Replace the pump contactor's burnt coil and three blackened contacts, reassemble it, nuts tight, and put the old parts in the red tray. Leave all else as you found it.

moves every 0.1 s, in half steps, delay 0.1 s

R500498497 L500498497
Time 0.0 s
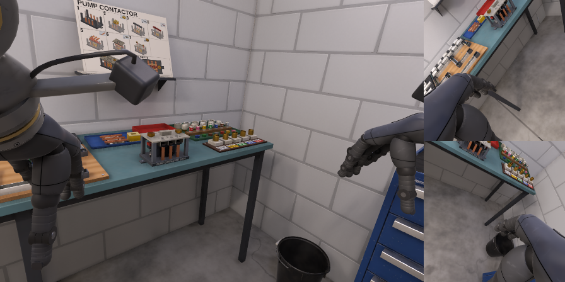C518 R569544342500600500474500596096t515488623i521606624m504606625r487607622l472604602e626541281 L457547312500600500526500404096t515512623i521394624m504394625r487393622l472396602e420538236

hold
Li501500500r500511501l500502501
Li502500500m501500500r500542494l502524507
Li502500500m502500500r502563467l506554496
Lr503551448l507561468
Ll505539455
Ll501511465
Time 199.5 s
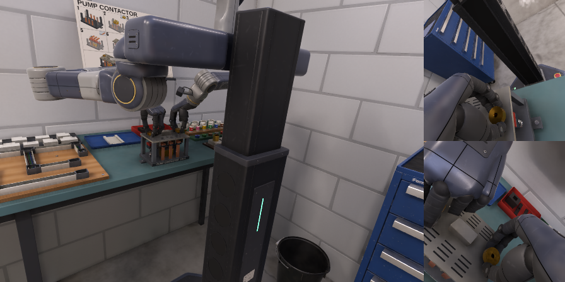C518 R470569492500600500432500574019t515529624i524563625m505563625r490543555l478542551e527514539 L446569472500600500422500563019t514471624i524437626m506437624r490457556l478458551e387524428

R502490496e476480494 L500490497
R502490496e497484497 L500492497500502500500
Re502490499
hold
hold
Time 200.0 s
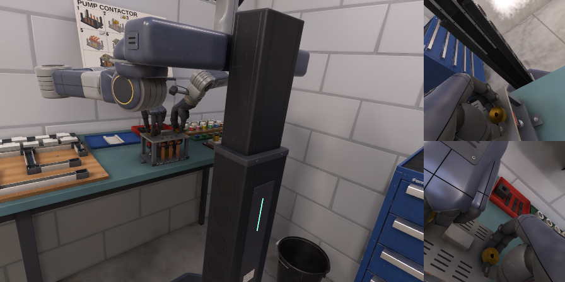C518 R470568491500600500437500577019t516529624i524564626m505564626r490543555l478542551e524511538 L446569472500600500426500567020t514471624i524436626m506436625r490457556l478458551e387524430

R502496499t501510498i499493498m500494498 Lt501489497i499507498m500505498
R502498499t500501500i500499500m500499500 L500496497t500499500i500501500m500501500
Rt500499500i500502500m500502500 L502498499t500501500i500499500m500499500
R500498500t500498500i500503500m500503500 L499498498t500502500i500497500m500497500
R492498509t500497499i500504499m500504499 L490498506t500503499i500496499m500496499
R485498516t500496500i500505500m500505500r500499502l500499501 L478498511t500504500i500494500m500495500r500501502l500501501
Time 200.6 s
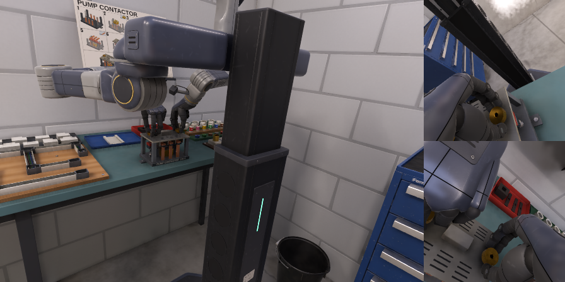C518 R469568492500600500437500577027t516524624i524567626m505567626r490543555l478542551e525511539 L445568472501600500426501567027t514474625i524432626m506431626r490457556l478458551e387524430

R473498502m500503500r500498504l500498504 L470500496i500497499m500497499r500502504l501502503e493478485
R466500482m501501500r500498507l501497504 L468500475t501501500i499501499m501501499r500503505l501503504e485468465
R490500461t501506499l501499505e444490485 L493500458m501505498r500501506l501501505e485480468
R525500452t500505499i500500499e457468484 L529502457i500501500m501507498e493494482
R543498479t500503500r500500502l500500503e503472497 L544500486m500504500r500500504l500501503
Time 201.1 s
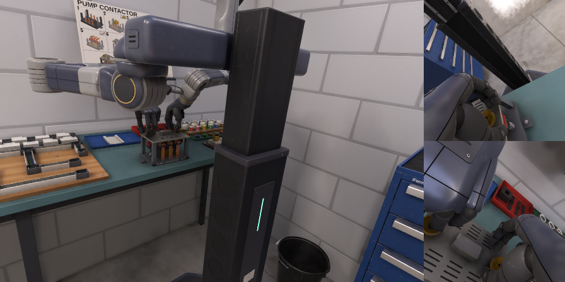C518 R467568487500600500437500578032t515523624i524570626m506570626r490541563l479540557e516508536 L443568466501600500426500567032t515476624i523430625m506428625r490459563l479461557e385519424

R544498517r500500502e555486511 L541498523l500500502
R550502533t500501500r500500502l500500502 L541498538m500501501r500500502l500500502
R547502533m498491497r500500502 L540498540
R516502539i498494500m499492497 L510500542t492494499r500500501
R481500543i498491499m500498499 L472500538t495493499e507496515
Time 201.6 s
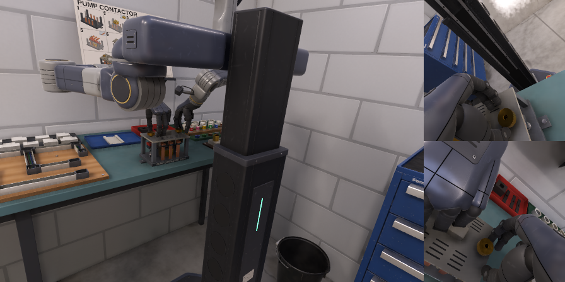C518 R475568494500600500437500577031t515524624i524572625m506569624r490541565l478539559e533507539 L450568475500600500426500567032t515477624i524430625m506430626r490459566l479461559e389520434

R462498514i499497500m500501501 L458498507t499498500
R458498479 L462500472t501500500
R456500464e424496489 L458502457
R457500463t505501501i500501500 L459500459501500502500i500509499
R486498456t509507500 L490502455e485498465
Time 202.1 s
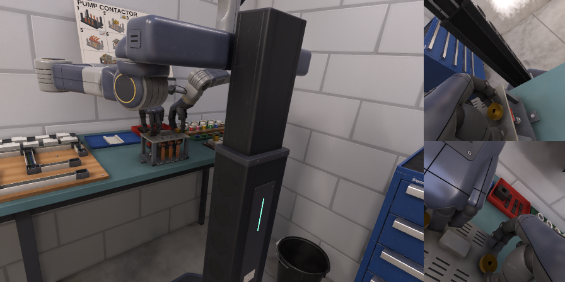C518 R467568493500600500436500577037t509517624i523569625m506569625r490541566l478539559e525507538 L442568472501600500426501567035t515476624i524429625m506423627r490460566l479461559e387520429

R524500455t506508500e458484486 L528502459i500501500m500508498e494498484
R544500483t501502500e505464493 L543498489i500499500m500502499e505500515
R544498517t499500500e553470507 L541496523e516500539
R550500533e580486513 L541498538i500499500m500499500e521500548
R547502533m499491498e583496513 L540500540e521500545
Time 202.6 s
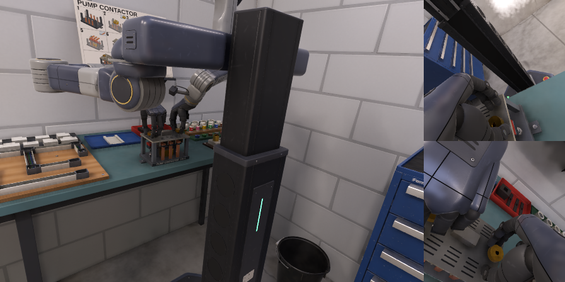C518 R471568489500600500437499577034t516525624i524572626m507577627r490541566l478539559e521502536 L447568469500600500426500567033t521479625i524431625m506431625r490460566l479461559e386519428

R517502541m500493498 L510500539t493494499e516502534
R481500543i499492499m500499499 L472498538e507502515
R461498513i500497500m500501500 L458500507t499499500e494500490
R458498479i500499500 L461500473t501500500e482500468
R456500464i500501500 L456502456e478500453
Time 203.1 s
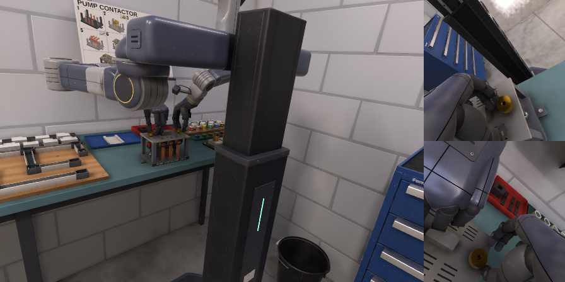C518 R470568496501600500437500577031t511522624i524569625m506569625r490541566l478539559e529502537 L445568475500600500426501567035t514476624i523423626m506430625r490460566l479461559e388519431

R457500463 L459502456i500509499
R487498458t508507500 L490502455i500507499m501506499
R524500455 L528502459i500501500m501508498
R544500483t501501500 L543500489m500502499e505498515
R544498517t499500500 L541496523e514494538
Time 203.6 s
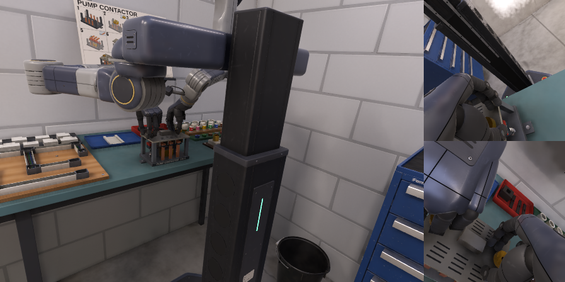C518 R468568486500600500437500577032t516524625i524570625m507574626r490541566l478539559e517503535 L445569466500600500426500567030t515476624i524431625m507431625r490460566l479461559e385520425

R550500533 L541498538i500499500m500499500e519496550
R547502533m498491498 L540500540t496499500m500499501
R516502539i499494500m499492499 L510498539t493494499
R480500541i499492499m500498500e545500503 L472498538t496494499
R462498514m500501500 L457500505t500499500
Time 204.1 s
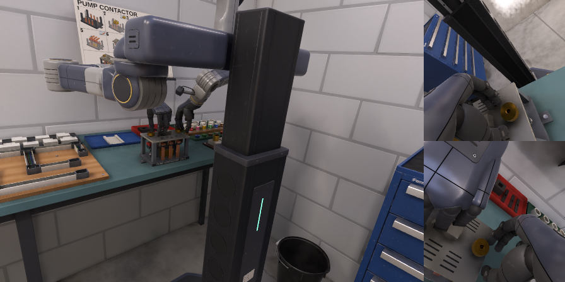C518 R474568497500600500437500577029t515524625i524570626m506568625r490541566l478539559e535502538 L448568477500600500426500567031t514476624i524430625m506430626r490460566l479461559e390519435

R462498480i500500499 L465502472
R484500466i500501500 L484502463e486496472
R501498470 L502500472i500508499
R507498483t505503500 L507498483i500506499
R506500495 Li500502500
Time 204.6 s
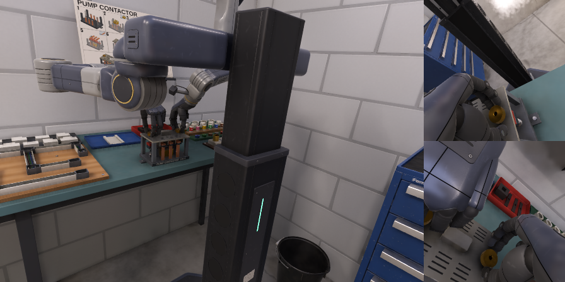C518 R470568492500600500437500577031t515524625i524570625m506569625r490541566l478540559e525503537 L445569471500600500426500567031t515476624i524431625m506430626r490460566l479461559e387519429

R504500499t501500500 L504500499i500499501
hold
Li500499500
hold
R497498503 L496498501
R488498513 L486498512
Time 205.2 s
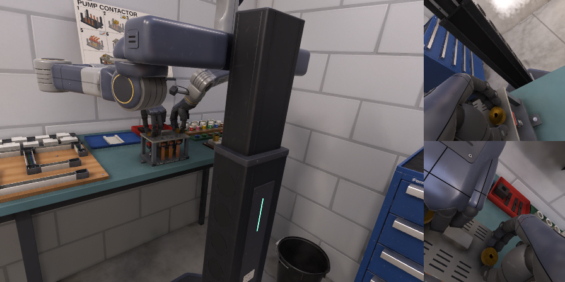C518 R470568492500600500437500577030t515524625i524570625m506569625r490541566l478539559e526503537 L445569472500600500426500567031t515476624i524430625m506430626r490460566l479461559e387519429

R477500510 L477498507
R467500492t500503499 L468500488
R477500470t501507499e447496488 L480500467m500506498e488496468
R508500454t502509499e449494486 L510500454m500509498e491494474
R535500464t501504499e478496493 L536500469m500507498e500498500
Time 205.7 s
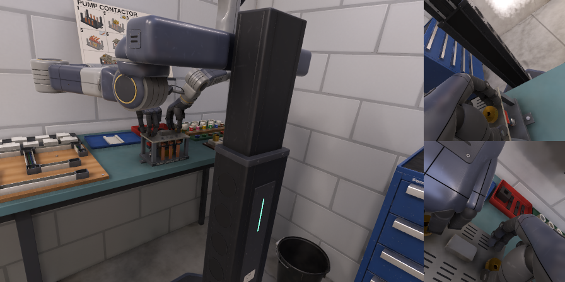C518 R465568490500600500437500578031t515523624i524570625m506570625r490541566l478540559e517503535 L441568469500600500426500567032t515476624i524430625m506429625r490460566l479461559e385519424

R543498500501498502500t500501500 L542498506m500501500e512500529
R546500526t500499500 L542498533m500499500e518500548
R553502534m499492498 L544500539e522502550
R534502536m500491498 L527500540t493497499e520502544
R495500544i498492499m500497499 L490498543500502500500t494492499e514500528
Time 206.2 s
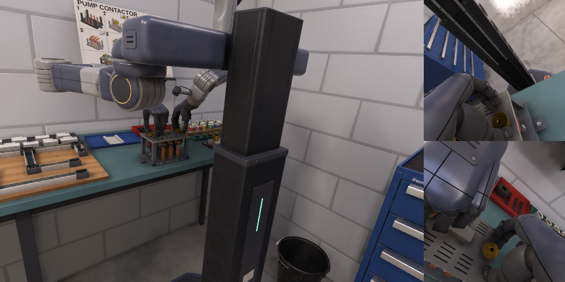C518 R475568492500600500436499577033t515525624i525576626m506570625r490541566l478540559e532502538 L450569472500600500426500567036t517481625i524430625m506431625r490460566l479461559e389519434

R468498530i499494499m500500501 L463498524e503502503
R459500496i500499500m500501501 L460500487t500499500e488502476
R457500469 L460502463e479500460
R454498463m500501500 L453502458t501501500i501506499e478498453
R470498460 L473502457i500508499e484500461
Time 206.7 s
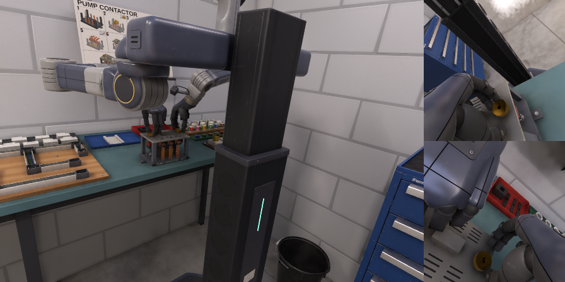C518 R469569495500600500436500577033t508520624i524569625m506569626r490541566l478540559e528503537 L444568474500600500426500567035t514476624i524424626m506428625r490460566l479461559e388519430

R506500452t507508500i500501500 L509502452m501508499e491502474
R535500467 L539500472i500501500m500505499e499502498
R542498503t500501500 L543498507i500499500m500501500e511500528
R546500529t499499500 L542498533e518500545
R553502534t499499500m499493498 L544500539m500499500e521502548
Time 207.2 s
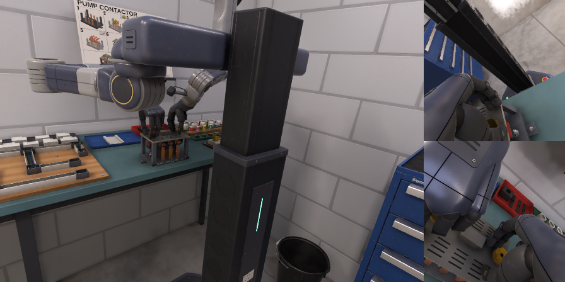C518 R470568488499600501436499577033t516525624i524570625m507577627r490541566l478539559e523502537 L446569468499600500426500567032t519478625i524431625m506431625r490460566l479461559e387519429

R533502535i499498500m499491498 L527500540e518502540
R497500545i498492499m500497499 L489498542t494492499e512502526
R468498530i499494499 L462498523t498496499e500500503
R461500494i500499500m500501500 L460500487t500499500e488500476
R458500467 L460502463e479500460
